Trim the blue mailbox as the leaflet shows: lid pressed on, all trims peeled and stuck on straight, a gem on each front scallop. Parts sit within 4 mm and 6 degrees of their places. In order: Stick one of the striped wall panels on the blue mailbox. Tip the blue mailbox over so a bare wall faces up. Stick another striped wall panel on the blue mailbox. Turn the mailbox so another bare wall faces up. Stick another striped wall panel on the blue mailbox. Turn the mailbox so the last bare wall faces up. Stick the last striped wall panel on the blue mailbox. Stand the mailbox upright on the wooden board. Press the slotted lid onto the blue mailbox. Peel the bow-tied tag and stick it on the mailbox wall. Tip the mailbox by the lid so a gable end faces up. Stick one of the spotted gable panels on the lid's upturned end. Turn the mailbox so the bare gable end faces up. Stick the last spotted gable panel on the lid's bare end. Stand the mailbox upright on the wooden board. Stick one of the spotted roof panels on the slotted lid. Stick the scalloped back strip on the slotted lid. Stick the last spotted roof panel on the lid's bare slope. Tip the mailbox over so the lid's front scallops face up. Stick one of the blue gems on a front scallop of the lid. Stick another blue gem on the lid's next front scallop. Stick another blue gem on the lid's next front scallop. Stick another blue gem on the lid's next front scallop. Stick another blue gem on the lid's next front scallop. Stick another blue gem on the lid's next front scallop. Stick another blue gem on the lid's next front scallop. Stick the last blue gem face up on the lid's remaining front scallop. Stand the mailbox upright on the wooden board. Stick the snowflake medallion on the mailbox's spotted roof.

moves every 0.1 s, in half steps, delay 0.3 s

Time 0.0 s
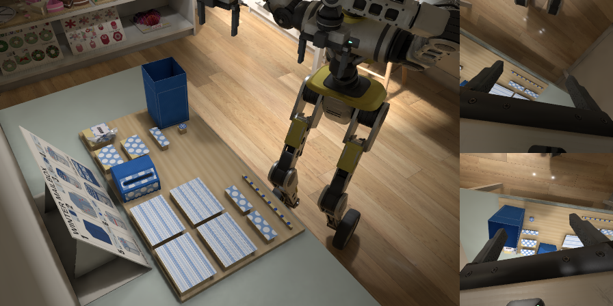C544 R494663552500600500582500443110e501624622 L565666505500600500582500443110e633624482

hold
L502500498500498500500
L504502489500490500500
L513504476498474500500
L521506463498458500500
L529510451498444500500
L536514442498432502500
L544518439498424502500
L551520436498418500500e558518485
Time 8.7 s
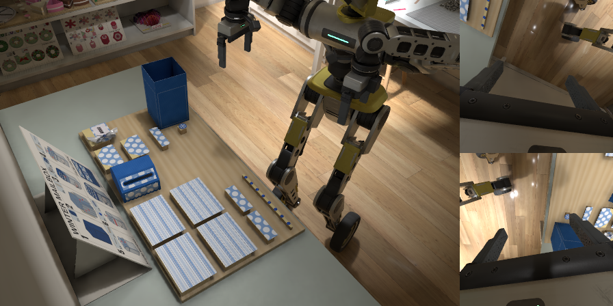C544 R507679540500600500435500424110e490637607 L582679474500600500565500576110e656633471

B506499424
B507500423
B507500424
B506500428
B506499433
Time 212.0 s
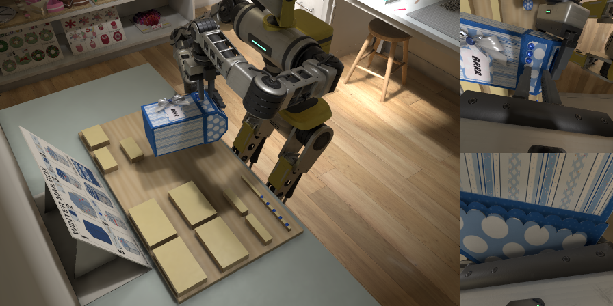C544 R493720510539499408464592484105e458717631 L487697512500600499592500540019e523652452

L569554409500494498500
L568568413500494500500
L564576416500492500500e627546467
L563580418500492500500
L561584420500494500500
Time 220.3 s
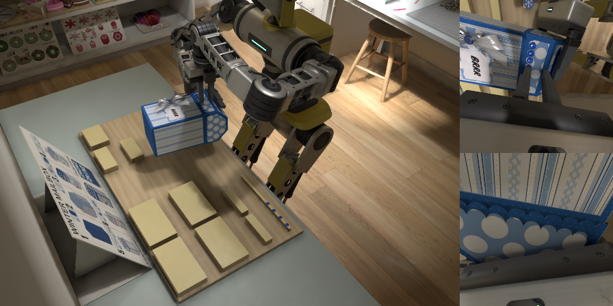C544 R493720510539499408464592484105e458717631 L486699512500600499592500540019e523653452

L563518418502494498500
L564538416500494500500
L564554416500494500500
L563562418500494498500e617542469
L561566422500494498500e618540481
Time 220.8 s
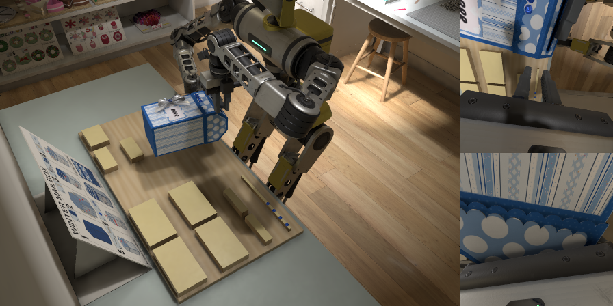C544 R493720510539499408464592484105e458717631 L499698494500600500590500544019e541655440

L560570425500494500500e620542492
L558574425498494500500e618536503
L556576427498494500500
L554578429500494500500
L551582432500494500500
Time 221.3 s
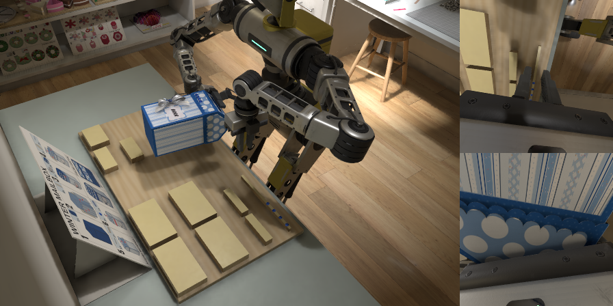C544 R493720510539499408464592484105e458717631 L516716472500600500587500549019e573667433

L546578439500494500500
L539570450
L529552463498496500500
L519534477
L508518489
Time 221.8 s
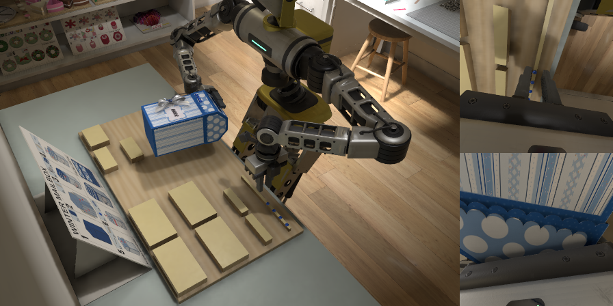C544 R493720510539499408464592484105e458717631 L529737454500600500584500554019e598673438

L502506498
hold
hold
hold
hold
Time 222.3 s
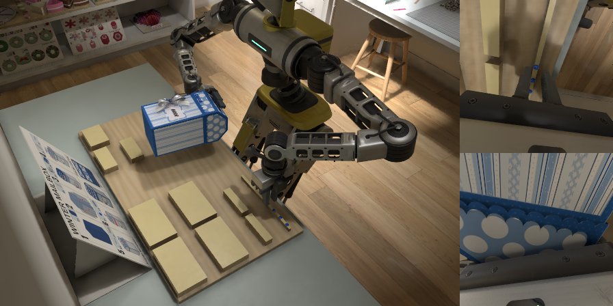C544 R493720510539499408464592484105e458717631 L533744450500600500584500555019e603674441

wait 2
L500508500
L498516500
L498520500502500498500
L498518500
L500510500
L500504500500500500489
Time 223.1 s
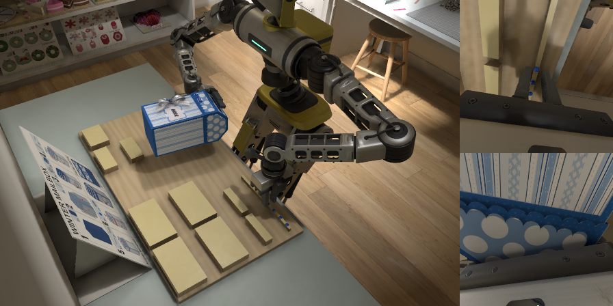C544 R493720510539499408464592484105e458717631 L532746450500600500584500555019e602674440

hold
hold
hold
hold
L500500500500500502497
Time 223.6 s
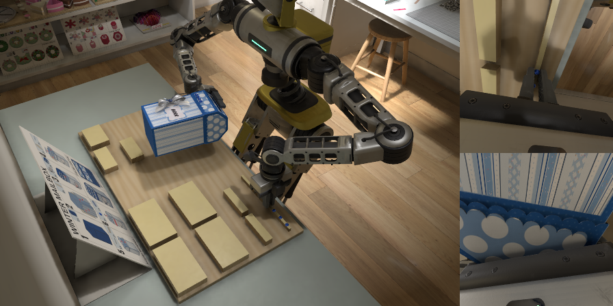C544 R493720510539499408464592484105e458717631 L532748450501600500584499555009e601675440

L500496500
L498490500500500500500
L498482502
L493468509
L485450518500502500500
L470432533500504500500
L460422546500504500500
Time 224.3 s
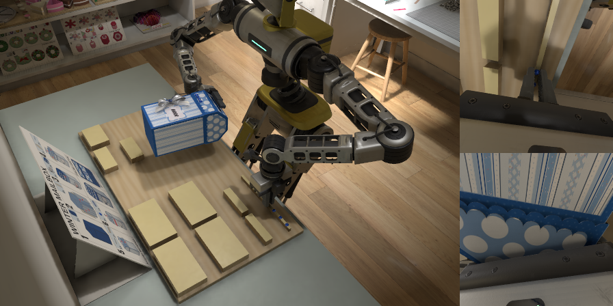C544 R493720510539499408464592484105e458717631 L532746450500600500584500555009e602674440

L452418556500506500500e427486474
L445418563500506500500e411478473
Re496498501 L441420567500506500500e396472477
L442426571500506498500
L440428572500506498500
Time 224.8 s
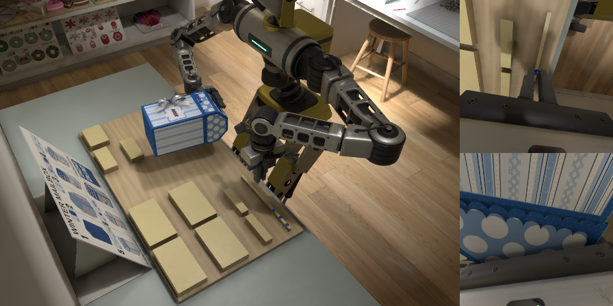C544 R493720510539499408464592484105e458717631 L524728460500600500586500552009e592672436

L436430574500506500500
L434436576502506500500
L432442577502506500500e389454530
L431452579500506502500
L431464581500506502500
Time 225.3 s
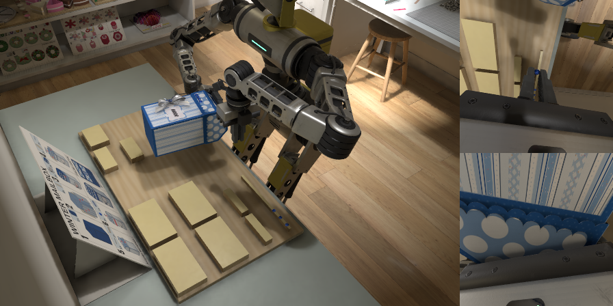C544 R493720510539499408464592484105e457716631 L509709477501600499588500547009e561664433

L436484576500506500500
L443500567500506500500
L457510551
L472512532502502502500
L488508514
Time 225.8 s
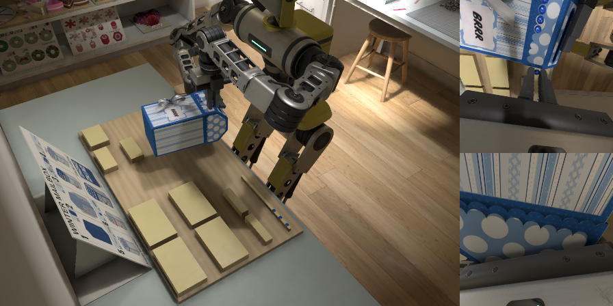C544 R493720510539499408464592484105e457717631 L490696501501600499591499542009e533654445

hold
hold
hold
hold
hold
hold
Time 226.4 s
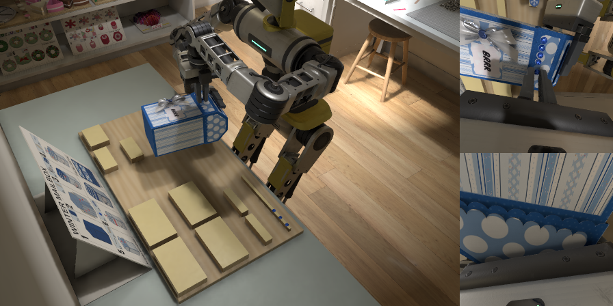C544 R493720510539499408464592484105e457716631 L483698509501600500592499540009e524654451

L500506500
L500512500
L500516500
L500514500
L500508500
L500502500500500500510
hold
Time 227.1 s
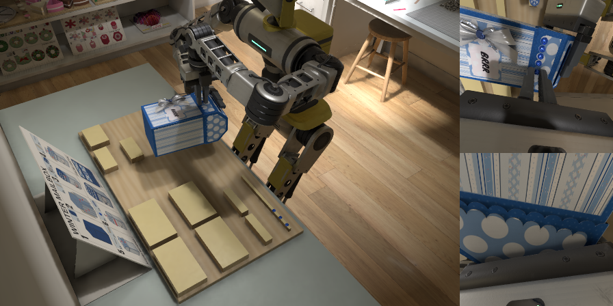C544 R493720510539499408464592484105e457717631 L483700508501600500592499540009e524655450

hold
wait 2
L500494500
L502488500
L508492503
L517500508
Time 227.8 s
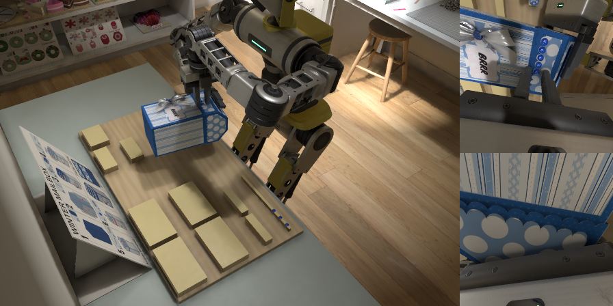C544 R493720510539499408464592484105e457717631 L483701509501600500592499540019e524656450

L517508508
L511510504
hold
hold
hold
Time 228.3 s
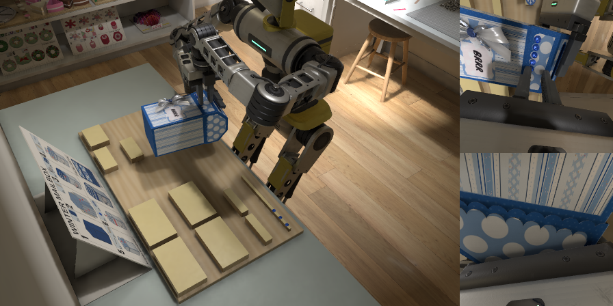C544 R493720510539499408464592484105e457717631 L486700510500600500592500540019e525655450

hold
L500504502
L500506502
hold
L502504500
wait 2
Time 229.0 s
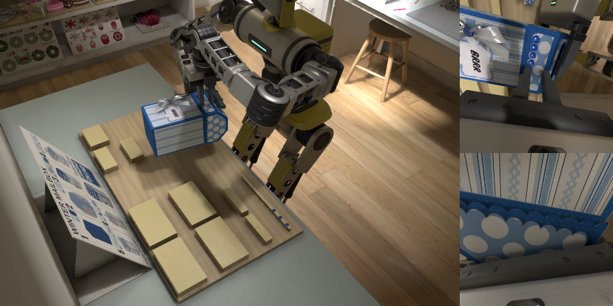C544 R493720510539499408464592484105e458717631 L486701510500600500592500540019e525656450

hold
hold
L502498500
L507490495
L519484479
L530482459500498500500e544492471
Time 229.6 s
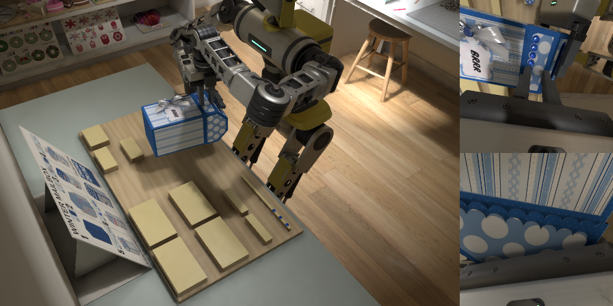C544 R493720510539500408465592485105e457716631 L486701510500600500592500540019e525656450

L547492436500496500500e571498457
L561504420500494500500
L568520411500494500500
L571530409500494498500
L571540409500494498500
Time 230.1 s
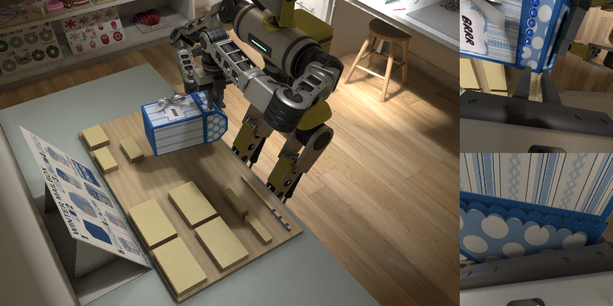C544 R493720510539499408464592484105e457716631 L493698501500600500591500541019e534654444

L569546409500494500500
L568552411498494500500
L566558415498494498500
L563564418500494498500
L561570420500494500500
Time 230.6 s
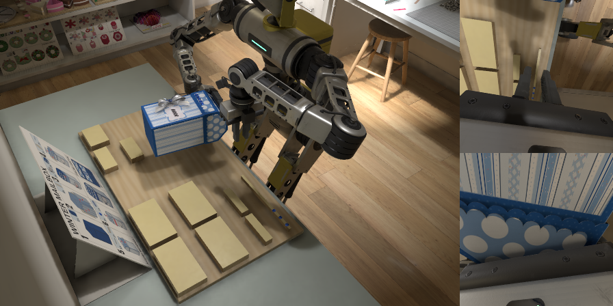C544 R493720510539499408464592484105e458716631 L511706477500600501589500546019e567665433

L558576427500494500500
L553582434498494500500
L544584443498494500500
L536578454
L524558470500496500500
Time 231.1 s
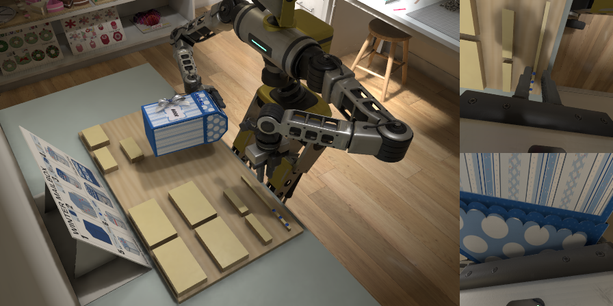C544 R493720510539499408464592484105e458716631 L528725455500600501586499551019e598672438

L514538482
L505520491
L502506498
hold
hold
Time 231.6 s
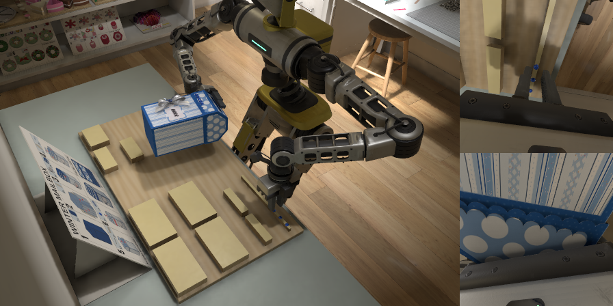C544 R493720510539499408464592484105e457716631 L537743444500600501584499554019e607673443

hold
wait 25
L500510500
L498518500
L498520500
L500518500
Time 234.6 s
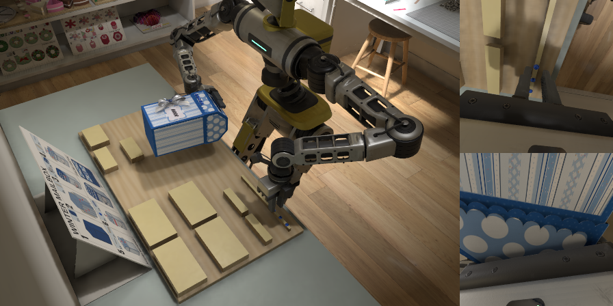C544 R493720510539499408464592484105e458716631 L537743444500600500584500554019e607673443

L500514500
L500506500500500500489
hold
hold
hold
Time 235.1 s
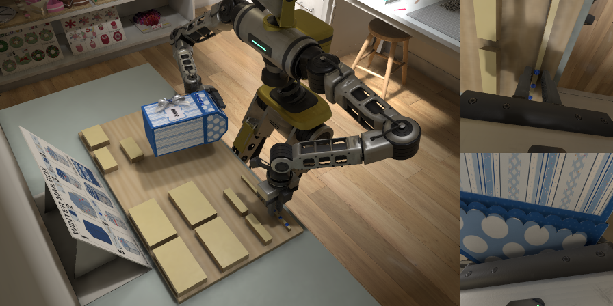C544 R493720510539499408464592484105e457716631 L537748444500600501584499555019e606674442

hold
L500498500500500500497
L500496500500500500506
L500488500
L498480502
L493464507
L486444514500502500500
L476424528500504500500
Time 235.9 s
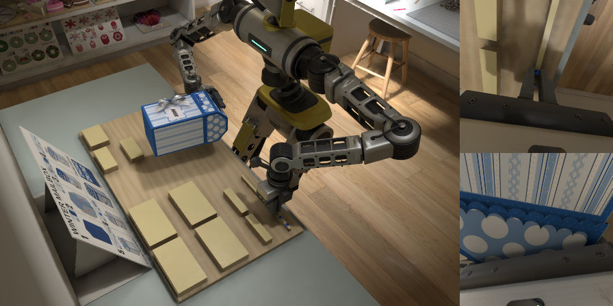C544 R493720510539499408464592484105e457716631 L537747444500600500584500555009e606673442

L464414544500504500500
Re500500498 L454412555500506498500e441492472
L445418563500506498500e421484469
L438424570500506500500
L434432576502506500500
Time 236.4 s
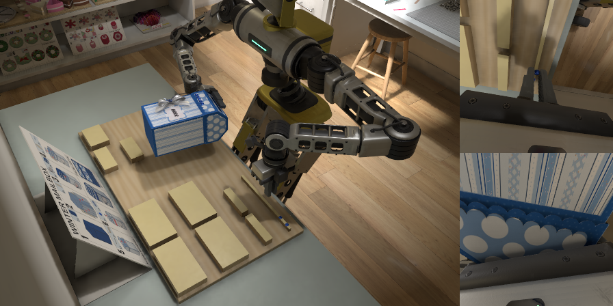C544 R493720510539499408464592484105e458716631 L533733449500600500585500553009e603673440

L433438581502506500500
L429444583500506500500
L428450585500506500500
L426456586500506500500e370460521
L426462588500506500500e377460532
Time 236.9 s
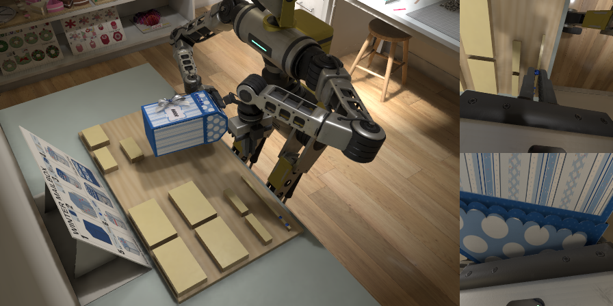C544 R493720510539499408464592484105e457716631 L515710469500600500588500548009e576667433

L426470588502506500500e385466543
L429480583502506502500
L436490574500506502500
L454498555
L471500535500504502500
